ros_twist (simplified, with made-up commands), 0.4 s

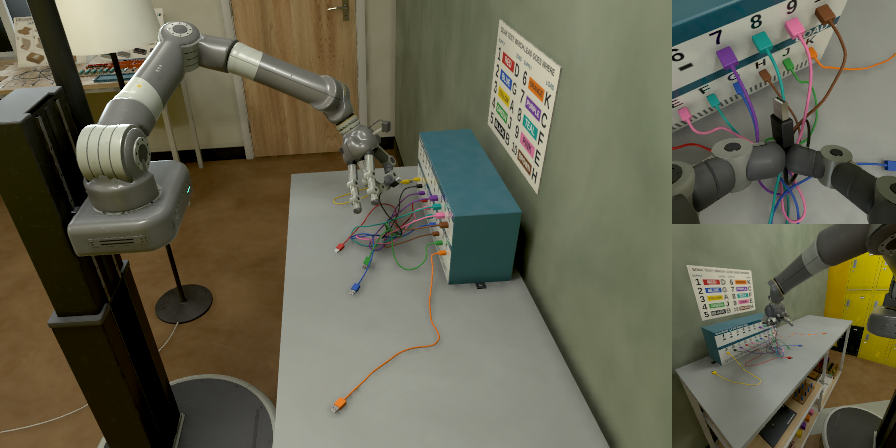R 654 184 199, 50 -34 -80, -53 -85 3, 0, tips 0 -11 159, 30 119 161, 0 9 162, -30 119 161. Base. Camera 510 -1015 893, 0 83 -55, 100 -4 -5

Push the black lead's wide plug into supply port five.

twist: {linear: {x: -0.029, y: -0.113, z: -0.002}, angular: {x: 0.11, y: 0.11, z: -0.67}}
gripper: {position: 0.000}
thumb: {thumb_x: 0.000, thumb_y: 0.000, thumb_z: 0.000}
index: {index_x: 0.000, index_y: 0.000, index_z: 0.000}
middle: {middle_x: 0.000, middle_y: 0.000, middle_z: 0.000}
ring: {ring_x: 0.000, ring_y: 0.000, ring_z: 0.000}
cmd_vel: {linear: {x: 0.000, y: 0.000}, angular: {z: 0.000}}
